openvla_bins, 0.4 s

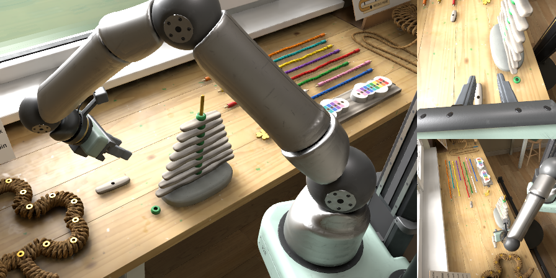R -197 21 1051, 51 32 80, 59 55 -59, 37. Base. Camera 1617, 7 -76 -65

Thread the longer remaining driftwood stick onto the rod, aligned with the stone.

91 166 165 127 131 131 85 128 128 128
